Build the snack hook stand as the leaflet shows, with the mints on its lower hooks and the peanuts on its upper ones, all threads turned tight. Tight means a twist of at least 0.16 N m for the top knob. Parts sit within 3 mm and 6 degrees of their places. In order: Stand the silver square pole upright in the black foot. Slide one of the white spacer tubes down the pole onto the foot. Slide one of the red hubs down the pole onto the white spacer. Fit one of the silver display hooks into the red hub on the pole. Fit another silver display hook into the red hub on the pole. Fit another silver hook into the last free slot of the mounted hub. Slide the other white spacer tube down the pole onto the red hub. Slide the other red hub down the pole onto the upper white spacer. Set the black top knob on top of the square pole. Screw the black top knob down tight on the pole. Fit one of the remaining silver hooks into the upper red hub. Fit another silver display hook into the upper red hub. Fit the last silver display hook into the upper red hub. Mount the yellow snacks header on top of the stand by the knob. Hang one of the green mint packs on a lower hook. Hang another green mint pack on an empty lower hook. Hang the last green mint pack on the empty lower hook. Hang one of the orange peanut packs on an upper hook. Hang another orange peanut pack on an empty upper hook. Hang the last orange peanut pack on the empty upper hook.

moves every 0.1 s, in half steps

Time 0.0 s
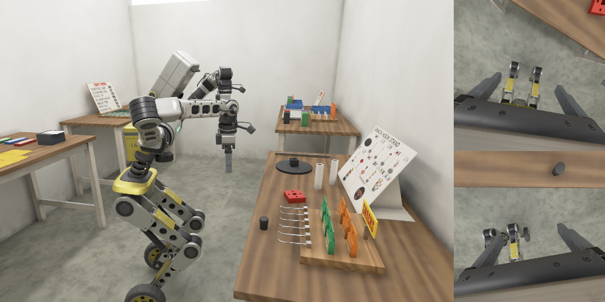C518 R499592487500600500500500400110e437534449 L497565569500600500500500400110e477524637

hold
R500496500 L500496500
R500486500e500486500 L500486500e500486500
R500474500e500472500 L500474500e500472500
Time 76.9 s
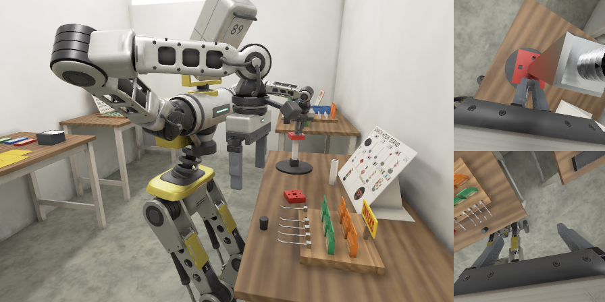C518 R508554376500600500453500412110e436496372 L591587592498594534600500504013e527525601

L500512500
L499510499
hold
hold
hold
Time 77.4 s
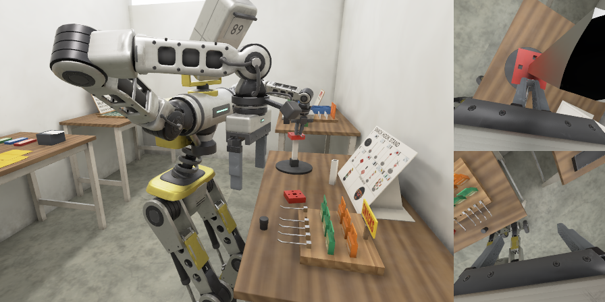C518 R508554376500600500453500412110e436496372 L591589592498594534600500504013e527525601

L500500500499500501521
hold
hold
hold
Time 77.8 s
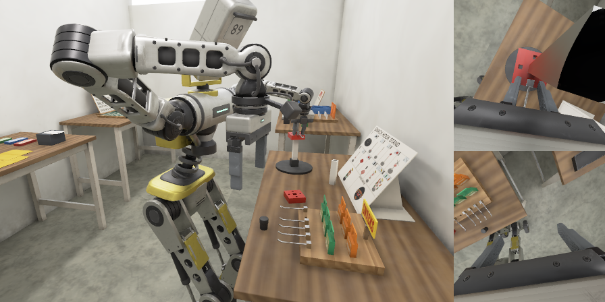C518 R508554376500600500453500412110e436496372 L591589592498594534600501504034e527525601

L501494499
L501480493
L501464487e501510501
L501448482
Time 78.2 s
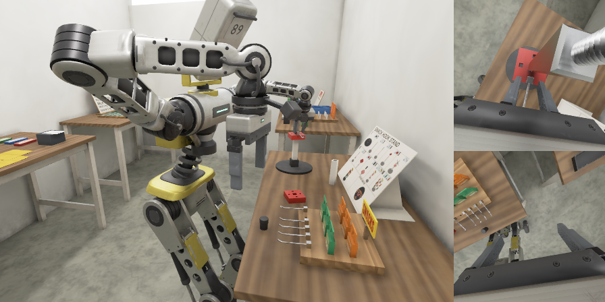C518 R508554376500600500453500412110e436496372 L591585590498594534600501504034e527526601

L500452469500506500500
L492470451497514500500
L486490434494524500500
L480508420494532500500
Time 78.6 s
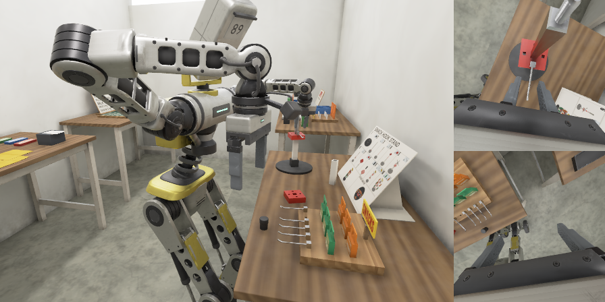C518 R508555376500600500453500412110e436496372 L590577582501595533600500497034e528527601

L478520411494536500500
L477526408493536502500
L475528408496536501500
L475530408497536503500
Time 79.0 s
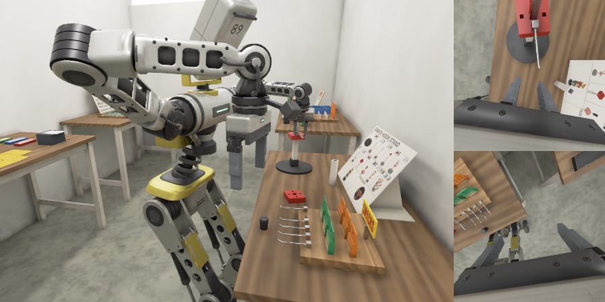C518 R508554376500600500453500412110e436496372 L586582563509596527595500470034e532529600

L473530407499536501500
L475532406497536500500
L475532406497538500500
L475532406500538500500
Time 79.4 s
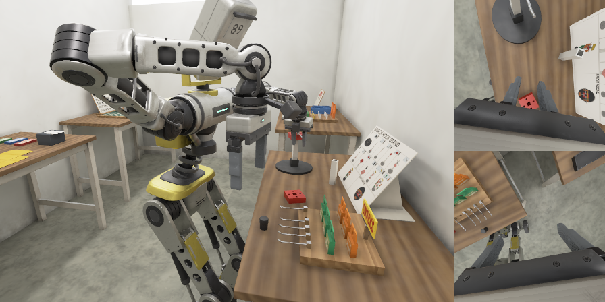C518 R508554376500600500453500412110e436496372 L579589540516596522581500442034e544536595

L475532403501536499500
L475532403501536499500
L477530403501538499503e571552424
L477530403501538499500
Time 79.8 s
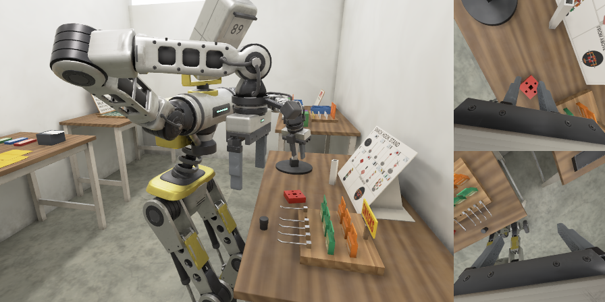C518 R508554376500600500453500412110e436496372 L574596519523596518562500422036e560548581

L479530401500536497500
L477530400500536497500e551540407
L479530401500538497500e547514400
L480528403501538496500e541506403
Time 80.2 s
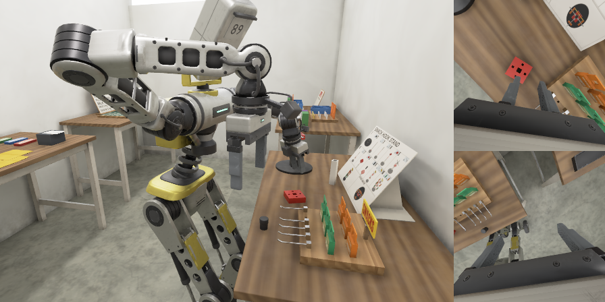C518 R508554376500600500453500412110e436496372 L569603497529595512538500407037e572556560

L480528403501536496500e530516403
L480528403500536497500e518522406
L480528403500538497500e510520412
L480528406499538496500e503518417
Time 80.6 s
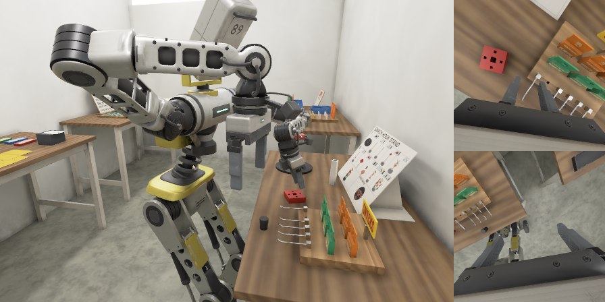C518 R508554376500600500453500412110e436496372 L565609476534594504511501401037e576560539

L482530407499536496500e499516424
L482532410499536496500e495514428
L482528421499534499500e492510439
L485522441499526499500e494508458
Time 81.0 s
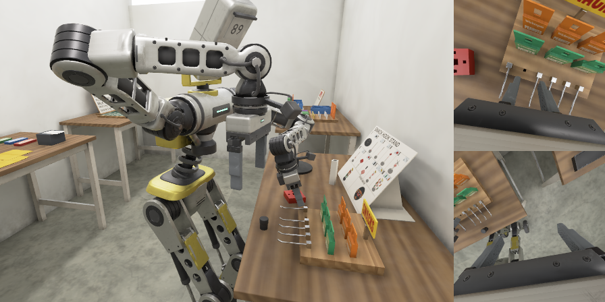C518 R508555376500600500453500412110e436496372 L560616456536593494484500401037e575563523

L492514465499516499500
L497506486
hold
L500500500
hold
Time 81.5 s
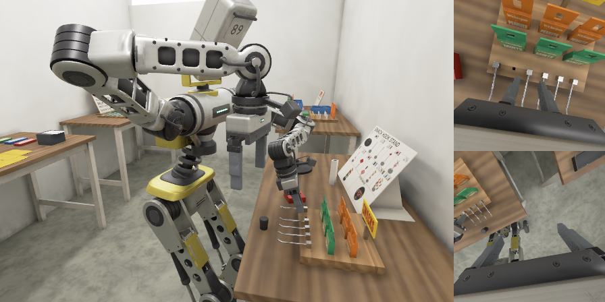C518 R508554376500600500453500412110e436496373 L559618452537593491477500403037e575563519

hold
L507520498
L514540497
L517546497
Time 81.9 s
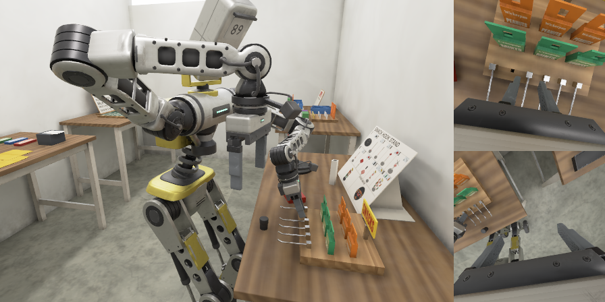C518 R508554376500600500453500412110e436496373 L561622451536593491477500403037e574565520

L516542498
L513532498
L510524498
L506516497
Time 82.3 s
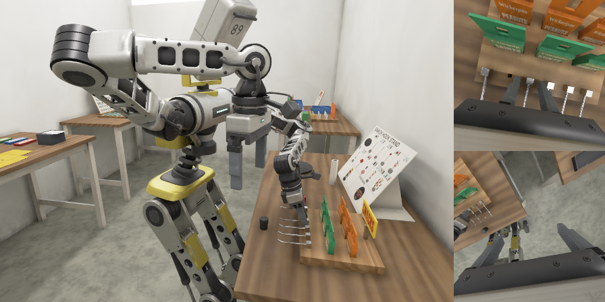C518 R508554376500600500453500412110e436496373 L564629451536593491477500403037e573568521

L504510499
hold
hold
L500500500500500500463
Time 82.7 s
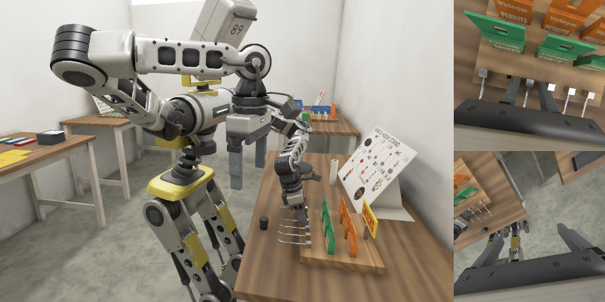C518 R508554376500600500453500412110e436496373 L564631451536593491477500403036e573568521

hold
hold
hold
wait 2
L500486500
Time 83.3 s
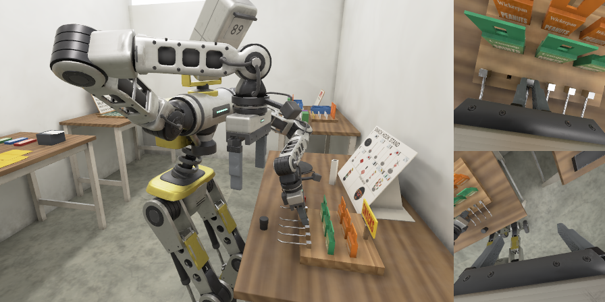C518 R508554376500600500453500412110e436496373 L564630451536593492477500403013e573568521

L500470500e508480500
L500452500
L500444506
L512448537
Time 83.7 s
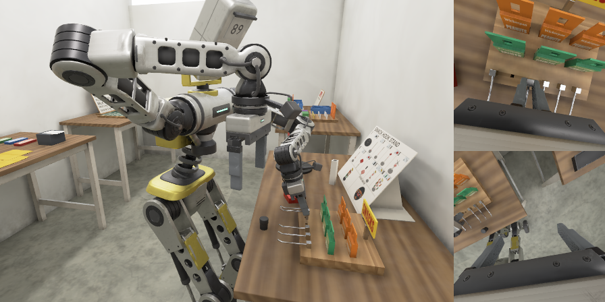C518 R508555376500600500453500412110e436496372 L565620452536593491477500403013e575564521

L525456569499498499500
L530466587499496499500e511470592
L528474594501496499500e504468599
L527482599501496499500e493472605
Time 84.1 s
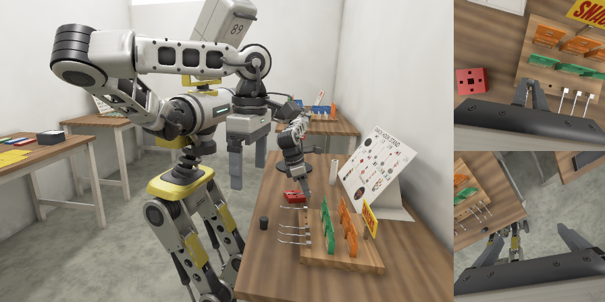C518 R508555376500600500453500412110e436496372 L571613471538592492479500402013e577558540

L525488600500494500500e482472608
L525496600501494501500
L525500600501494501500
L523502600501492501500
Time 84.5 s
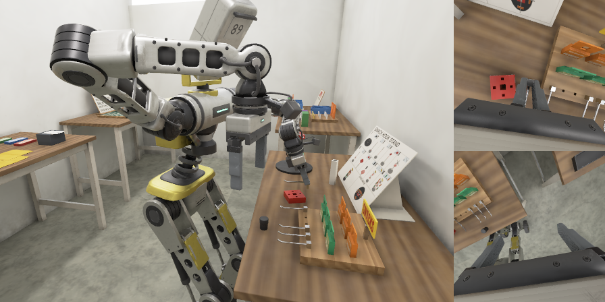C518 R508554376500600500453500412110e436496372 L576612493537593493484500401013e571552564

L521502602500490503500
L520500603500492503500
L517500603501492501500
L513496602501492501500
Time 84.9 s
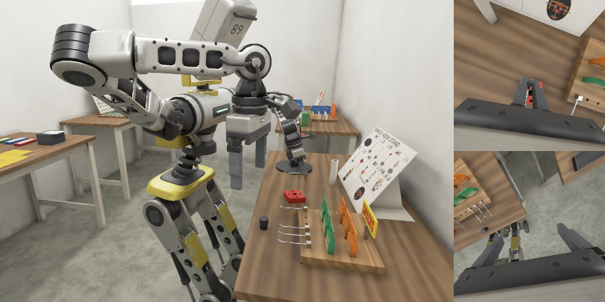C518 R508554376500600500453500412110e436496372 L580612516536593496490500401013e556544585

L509494603501492501500
L503492603501492501500
L497492603
L494490603500496500500e392458543
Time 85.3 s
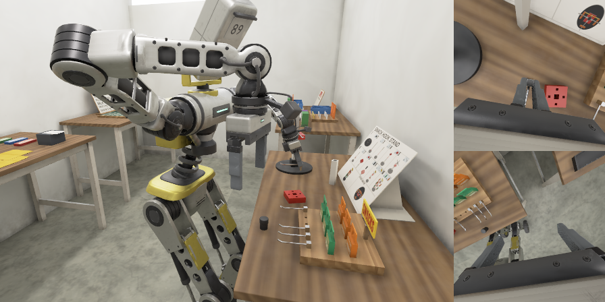C518 R508555376500600500453500412110e436496372 L581610538535594498494500400013e536534599

L490492599
L488492581500498500500
L488496558
L495498531
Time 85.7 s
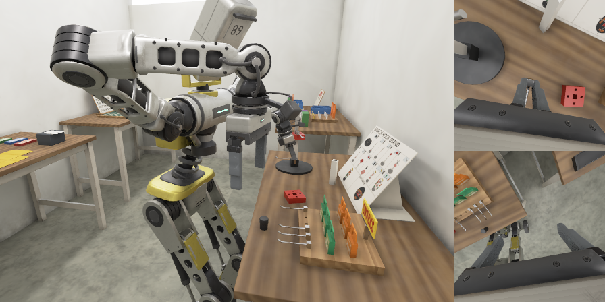C518 R508554376500600500453500412110e436497373 L578609554536593498495500400013e517526603

hold
hold
hold
R500496500e500494500 L500496500e501498501
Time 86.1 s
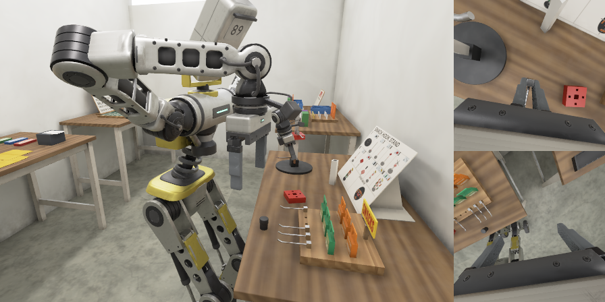C518 R508554376500600500453500412110e436497373 L578609554535593498495500400013e516526604

R500486500e500482500 L500484500e500486500
R500470500e500468500 L500470500e500472500
R500456500e500460500 L500456500e497462500
R500448500e499456501 L500448500e497456500
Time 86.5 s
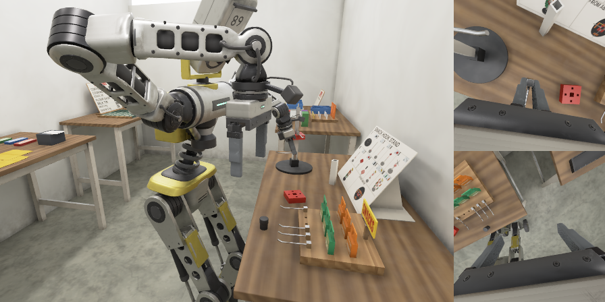C518 R508547376500600500453500412110e436491373 L579601554535593498495500400013e516520604

R500452500e499456501 L500452500e497456500
R500458500e500458500 L500458500e500458500
R500460500e500460500 L500460500e500458500
R500462500e500460500 L500460500e500460500
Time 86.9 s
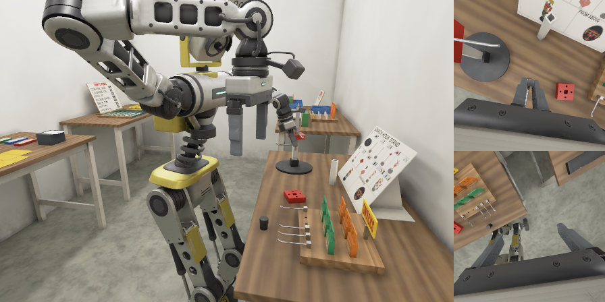C518 R508537376500600500453500412110e436481373 L578592554535594498495500400013e515511604

R500462500e500460500 L500460500e500460500
R500464500e501462499 L500464500e503462500
R500474500e500466497 L500476500e508466500
hold
